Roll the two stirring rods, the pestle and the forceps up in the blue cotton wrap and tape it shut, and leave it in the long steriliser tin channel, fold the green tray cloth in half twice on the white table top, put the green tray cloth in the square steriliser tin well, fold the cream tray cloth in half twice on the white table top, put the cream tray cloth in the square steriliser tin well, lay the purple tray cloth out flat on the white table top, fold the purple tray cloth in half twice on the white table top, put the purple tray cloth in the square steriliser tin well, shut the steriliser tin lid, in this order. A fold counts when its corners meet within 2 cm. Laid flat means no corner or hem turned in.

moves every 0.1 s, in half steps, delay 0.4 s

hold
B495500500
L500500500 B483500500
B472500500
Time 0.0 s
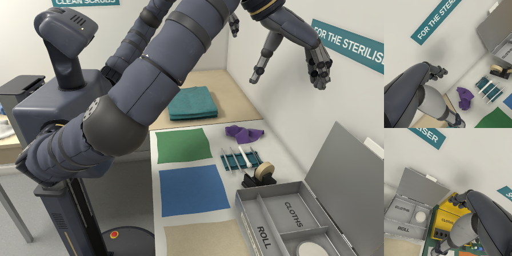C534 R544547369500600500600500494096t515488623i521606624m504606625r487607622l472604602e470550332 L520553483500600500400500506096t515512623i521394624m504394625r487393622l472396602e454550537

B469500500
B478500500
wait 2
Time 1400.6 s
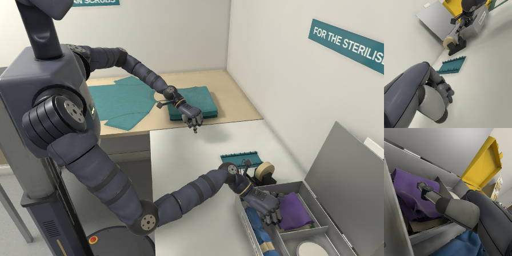C534 R564681385532592477575461447000t599556578i517548624m506543574r490540566l478539560e463645363 L500670503529593476429538560000t522456580i518452625m506456574r490460566l478461560e406600561

R500490500
R500478500
R502472498
R502474496502500502500
R502476496
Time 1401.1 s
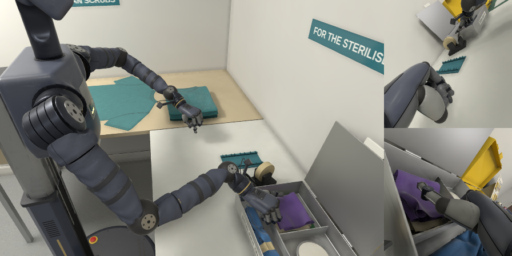C534 R564681386532592477575461447000t599556578i517548624m506543574r490540566l478539560e463646363 L500670503529593476429538560000t522456580i518452625m506456574r490460566l478461560e406600561

R502478496500500502500
R502486496
R500496498
hold
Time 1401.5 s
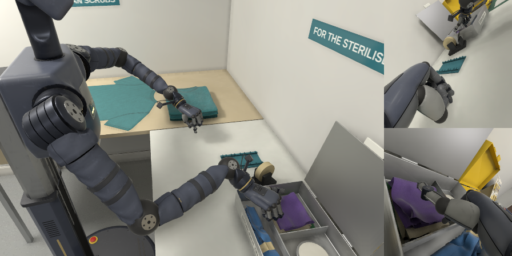C534 R565676386532592478575461447000t599556578i517548624m506543574r490540566l478539560e464645362 L500670503529593476429538560000t522456580i518452625m506456574r490460566l478461560e406600561

hold
R500488500
R502474498500496500500e507492487
R506456497500492500500e510488479
R508444495500488500500e510488477
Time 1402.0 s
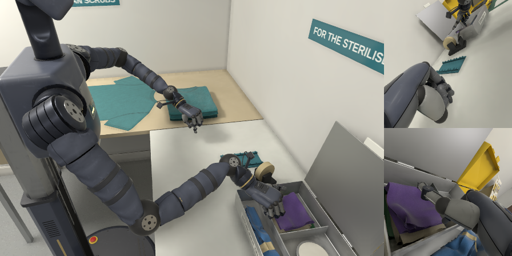C534 R565673385531592478576462447000t599556578i517548624m506543574r490540566l478539560e465644362 L500670503529593476429538560000t522456580i518452625m506456574r490460566l478461560e406600561

R511438493500484498500e509486471
R513442493500478496500t501500500e508482465
R513448493498478496500
R512456495498480498500
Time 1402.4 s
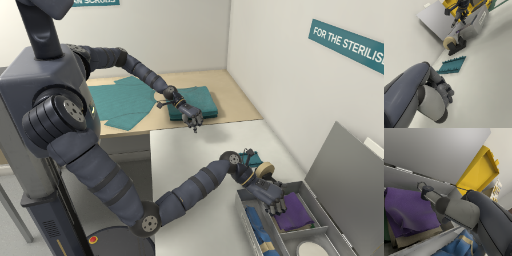C534 R565668385532592479577462449000t599556578i517548624m506543574r490540566l478539560e466643359 L500670503529593476429538560000t522456580i518452625m506456574r490460566l478461560e406600561

R510468497500486498500t500499500
R506480497500490498500
R504490498
Rt500501500
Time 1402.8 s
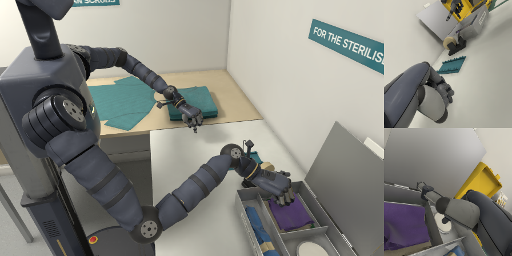C534 R568655384536592483583460462000t600556578i517548624m506543574r490540566l478539560e468639352 L500670503529593476429538560000t522456580i518452625m506456574r490460566l478461560e406600561

Rt500501500
hold
Ri500501500
Rt498491508i499509502m500500504
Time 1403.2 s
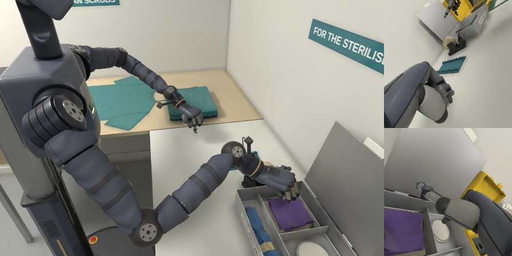C534 R570650383539591485586459469000t600555578i517548624m506543574r490540566l478539560e468638349 L500670503529593476429538560000t522456580i518452625m506456574r490460566l478461560e406600561

Rt485469528i499528505m499503521r500499513l501499505
Rt460451540i500546502m498524542r499507537l500500524
Rt428445536i504543499m498555545r497544553l497522545
Rt432460519i504530496m499553529r497561542l492556540
Ri504516496m500539509r499553518l495565517
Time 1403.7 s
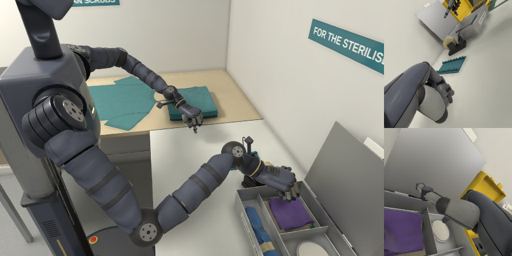C534 R570650383539591486586459469000t599551582i517553626m506543576r490540567l478539560e468638349 L500670503529593476429538560000t522456580i518452625m506456574r490460566l478461560e406600561

Rt485492499i502507498m500518500r500530500l500540500
Rt492498499r500513498l502517494
R500496500t495504501i500496501m500495500r500499499l502486504
R506486499500496500500t496513501i500488501m500488500r500489500l501491504
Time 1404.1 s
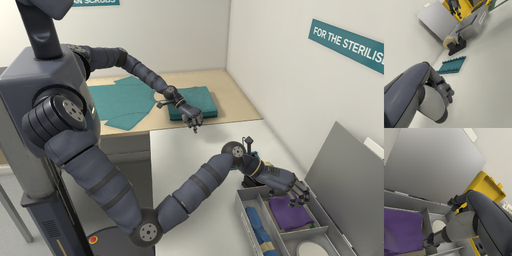C534 R570650383539591486586459469091t527492624i520601626m504594626r487587624l471573610e468638349 L500670503529593476429538560000t522456580i518452625m506456574r490460566l478461560e406600561

R514474501500492500500t499515501i500487501m500488500l500489503
R520460500500488498500t500512500i500490500m500488500r500489500l500491500
R524452498500486498500t500510500i500490500m500488500r500489500l500490500
R526448497500484498500t500512500i500490500m500488500r500489500l500490499
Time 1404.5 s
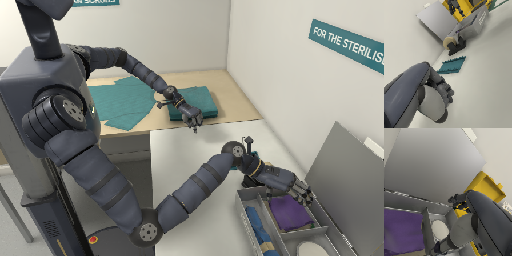C534 R570649383539591486586459469096t516490624i521602625m504602625r488602622l473591608e468638349 L500670503529593476429538560000t522456580i518452625m506456574r490460566l478461560e406600561

R526448499500484500500t500512500i500490500m500488500r500489500l500497500
R526448499500486500500t500510500i500490500m500489500r500488500l500497500
R526448499502486498500t500508500i500490500m500495500r500495500l500499500
R526448501502484498500t500503500i500494500m500496500r500495499e521468488
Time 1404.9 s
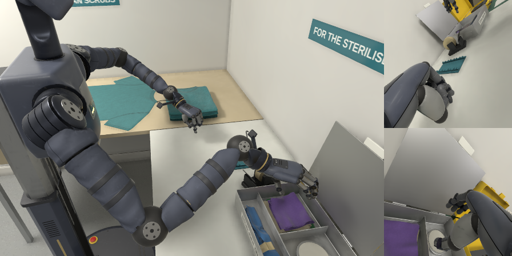C534 R575640383541591489588458477065t515506625i521587626m504586625r488587622l473579610e472634348 L500670503529593476429538560000t522456580i518452625m506456574r490460566l478461560e406600561

R526448499500484498500t500503500i500497500
R526446497500484498500t500504499i500496499m500497499
R524448500500484498500t500502500i500499500m500499500r500499500
R526448499500486498500
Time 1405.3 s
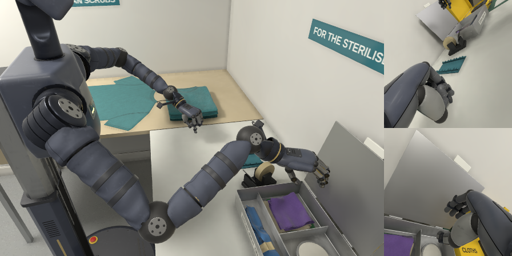C534 R581629383542591494590458488040t515519625i521574626m504574625r488576622l473575609e477628346 L500670503529593476429538560000t522456580i518452625m506456574r490460566l478461560e406600561

R528450499500486498500
R530450501500486498500i500501500
R530452501500488500500
R534454502500488500500
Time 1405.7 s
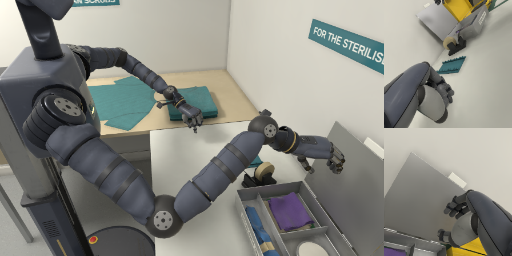C534 R587617383544590499590456499035t515522624i521571626m504572625r488573621l473575609e482621345 L500670503529593476429538560000t522456580i518452625m506456574r490460566l478461560e406600561

R537454504500490500500
R537454504500492500500
R539458504502492498500
R545466505502494498500
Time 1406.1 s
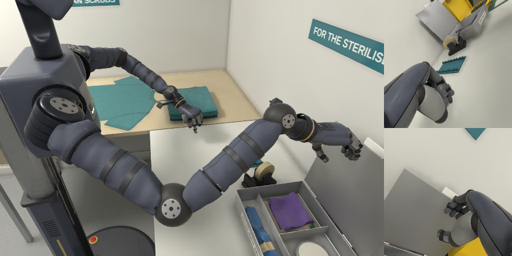C534 R594606383544590503590456508036t515521625i521572626m504572625r488573621l473575609e487613347 L500670503529593476429538560000t522456580i518452625m506456574r490460566l478461560e406600561

R547476507500496500500
R541488506
R531496507
R516498502500500498500
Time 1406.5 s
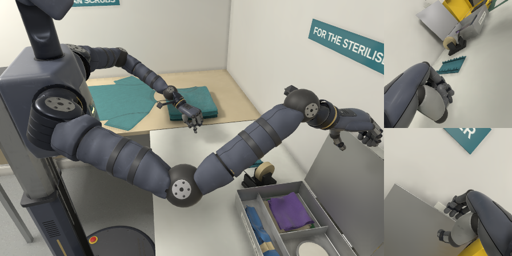C534 R602597384543590507589456514036t515521625i521573626m504572625r488573621l473575609e493603352 L500670503529593476429538560000t522456580i518452625m506456574r490460566l478461560e406600561

hold
hold
hold
hold
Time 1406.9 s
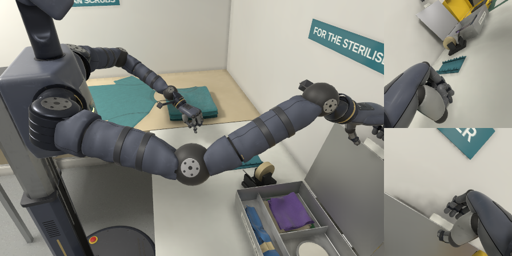C534 R611595386543590507589456515036t515521625i521573626m504572625r488573621l473575609e498595360 L500670503529593476429538560000t522456580i518452625m506456574r490460566l478461560e406600561

hold
R508502503t500502500i500498500m500499500r500495500l500495500
R519504504t500509498i500494499m500497499
R523506506t500504500i500495500m500496500r500498500l500497500
R523510506t500507499i500496499m500498500r500498500l500499500
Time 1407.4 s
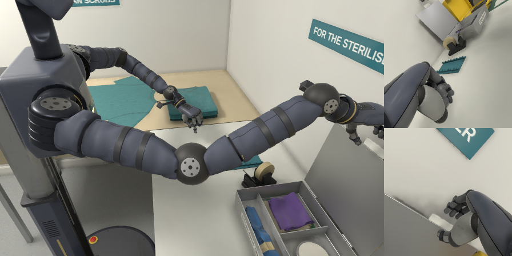C534 R611595386544590507588456515036t515521625i521573626m504572625r488573621l473575609e498594360 L500670503529593476429538560000t522456580i518452625m506456574r490460566l478461560e406600561

R516514502t501514496i500492498m500496499
R510520501t500501500i500498500m500499500
R506524499t499495501i500502501m500499500
R504524500
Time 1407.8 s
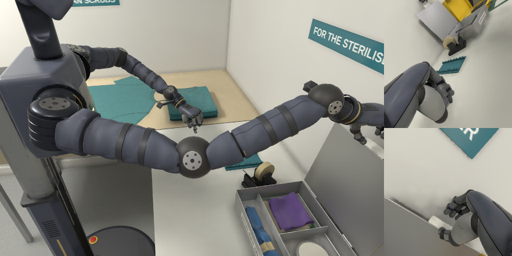C534 R614596386543590507588456515027t515527624i521568625m504570625r488569621l473570609e499591363 L500670503529593476429538560000t522456580i518452625m506456574r490460566l478461560e406600561

R502522500
R500518502
R498510500
R498504500
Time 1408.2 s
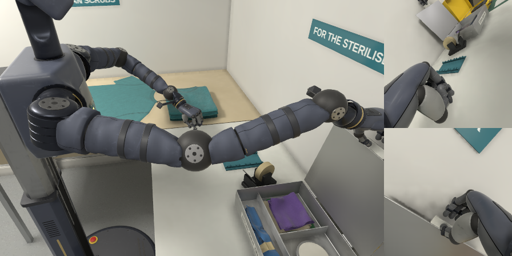C534 R617600387543590507588456515020t515531623i521565625m504568625r488568621l472570609e499590366 L500670503529593476429538560000t522456580i518452625m506456574r490460566l478461560e406600561

hold
hold
Rt500504500i500495500m500496500r500497500l500496500
Rr500496500l500495500
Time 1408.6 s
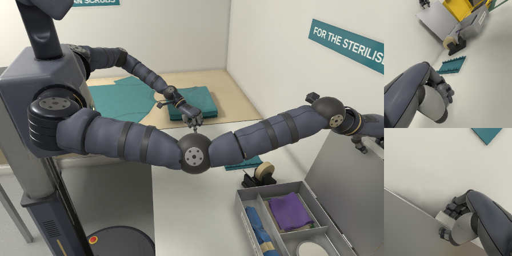C534 R617604387544590507588456515026t515526624i521567626m504568625r488567621l472570609e499592366 L500670503529593476429538560000t522456580i518452625m506456574r490460566l478461560e406600561

Rt500504500i500494500m500495500r500496500l500495500
Rt500504500i500495500m500495500r500496500l500495500
Ri500496500m500495500r500496500l500495500
Rt500504500m500496500r500496500
Rt500501500i500498499m499500500l500499500
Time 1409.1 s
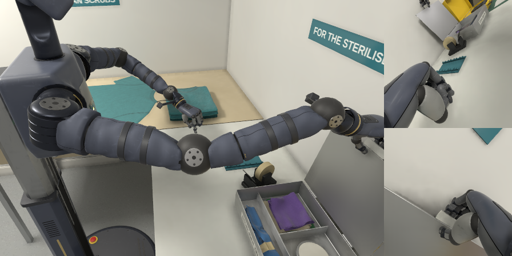C534 R617604387544590507588456515020t515529624i521564626m504565625r488565621l472567609e499592366 L500670503529593476429538560000t522456580i518452625m506456574r490460566l478461560e406600561

Rt501506499i500495499m500499500r500496500l501499500
Rt501506498r500494500
Rt501506498i500496499r500494500
Rt501506498i500496498m500498499r500499499
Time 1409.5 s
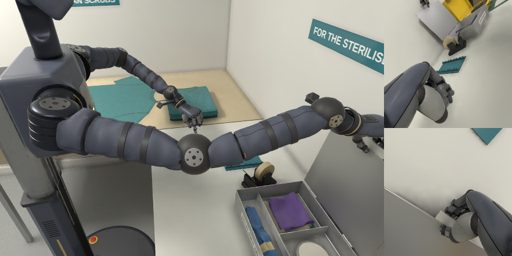C534 R617604387544590507588456515011t515533624i521559626m504559625r488560621l472562609e499592366 L500670503529593476429538560000t522456580i518452625m506456574r490460566l478461560e406600561

Ri500496499r500498499l500498499
hold
Rr500498499
Rt500506499l500499500
hold
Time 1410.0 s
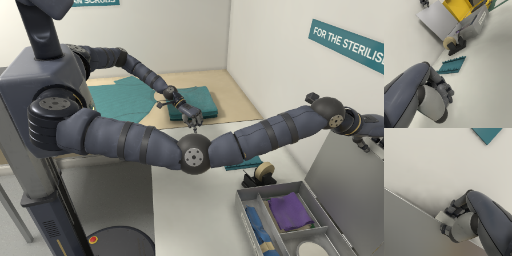C534 R617604387544590507588456515007t515534624i521556625m504558625r487557622l473562610e499592366 L500670503529593476429538560000t522456580i518452625m506456574r490460566l478461560e406600561

hold
Rt500505499i499497499
Rt500503499i500498499l500499500
Rt500502499m500501500
Rt500501500i500499500m500501501r500499499
hold
Rt501505499i499497499
Rt501504499i500497499
R498500498t500503499i500498499r501499500
R494500499t500501500
R488498497500500498500
R483498496502500496500i500499500
R477498494t500501500
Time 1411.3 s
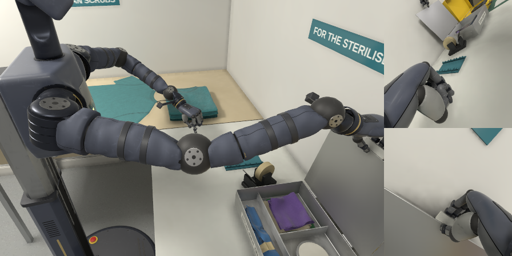C534 R617604387543590507588456515008t515534624i521556625m504558625r487558621l472562609e499592366 L500670503529593476429538560000t522456580i518452625m506456574r490460566l478461560e406600561

R471498493502500496500
R465498494502500496500
R461500492502500496500
R457500490501500494500e475536456
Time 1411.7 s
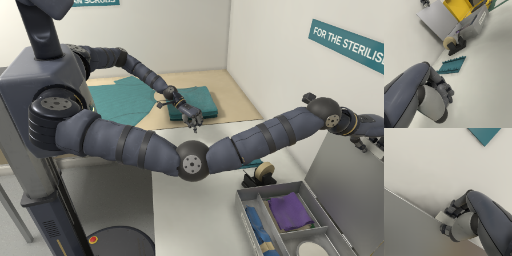C534 R615603387545589507588455515008t515534624i521556625m504558625r488558622l472562609e498596362 L500670503529593476429538560000t522456580i518452625m506456574r490460566l478461560e406600561

R455502491501500494500e471534453
R451504491501500494500
R447506489501500494500
R443508490501500494500
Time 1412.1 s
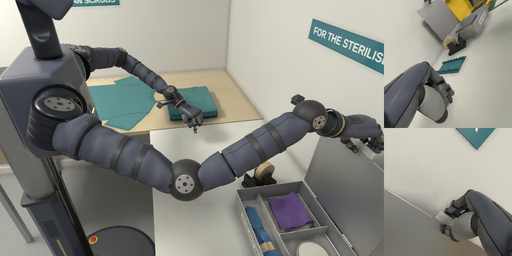C534 R607603385548587508586451515008t515534625i521556626m504558625r488558622l472562609e494604355 L500670503529593476429538560000t522456580i518452625m506456574r490460566l478461560e406600561

R441512490501500492500i500499500m500499500
R440516488503500492500i500502500m500500499r499502500
R440518488503500492500i500499500m500499500r499500500
R438522488501498492500t500501500
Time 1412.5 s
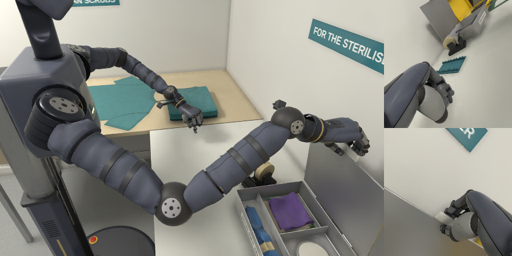C534 R596603383553585508583447514008t515534625i521556625m504558625r488557622l472562609e486612345 L500670503529593476429538560000t522456580i518452625m506456574r490460566l478461560e406600561

R438526488501498492500i500502500m500501501r500501500
R440530488501500492500m500501500
R442534488501500492500t501502500
R445538490503500490500t501502499
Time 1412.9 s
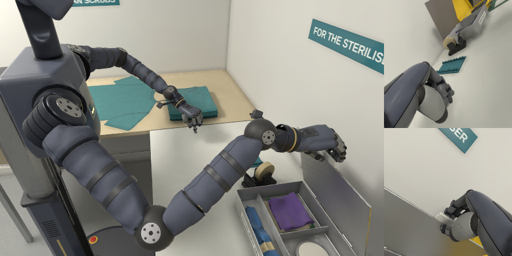C534 R583606381558581509580441513008t515534625i521556625m504558625r487558622l472561609e476620335 L500670503529593476429538560000t522456580i518452625m506456574r490460566l478461560e406600561

R447542489503500490500t500503499
R449544489501500492500
R451546491501500492500
R455548491501500490500
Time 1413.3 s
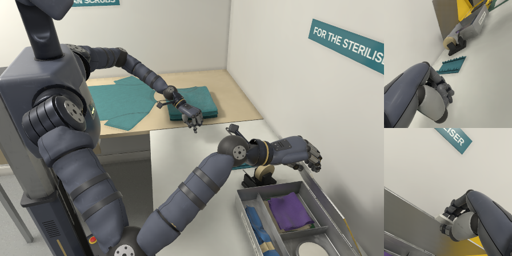C534 R570613379563577510576436513009t515534625i521558625m504558625r487559622l472561609e463627327 L500670503529593476429538560000t522456580i518452625m506456574r490460566l478461560e406600561

R459550492501500492500
R463550492501500492500
R465550494501500492500t500503499
R469550493501500492500
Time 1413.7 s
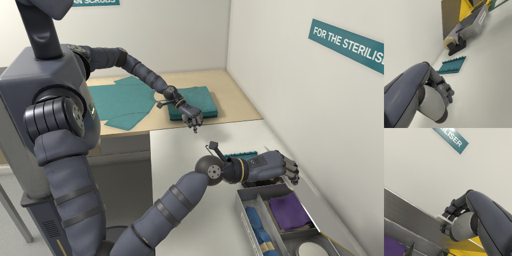C534 R558622377569572511571430512009t515535624i521558625m504558625r487559622l472561609e447635324 L500670503529593476429538560000t522456580i518452625m506456574r490460566l478461560e406600561

R473550495501500492500
R476548496501502494500
R479544496501500494500
R483540496501500494500
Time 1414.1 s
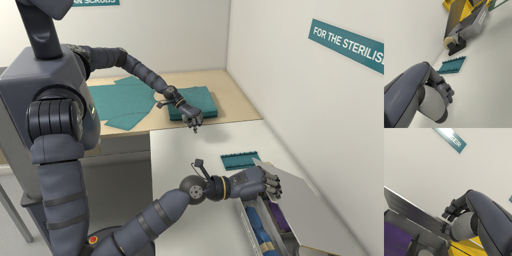C534 R550633375573567512566426512009t515535624i521558625m504558625r487559622l472561609e432643328 L500670503529593476429538560000t522456580i518452625m506456574r490460566l478461560e406600561

R486540497501500494500
R488534499
R490530499502500496500
R494524499t501503500
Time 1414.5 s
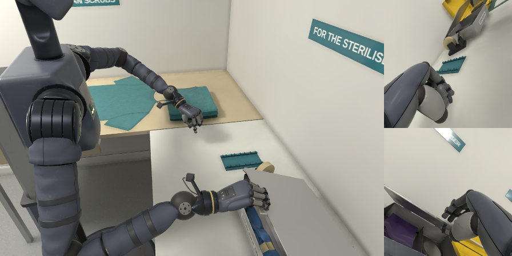C534 R544644374577563513562422511008t515535624i521558625m504558625r487559622l472561609e420649335 L500670503529593476429538560000t522456580i518452625m506456574r490460566l478461560e406600561

R494520499500500498500
R496512498500500498500
R498506500
R500502500
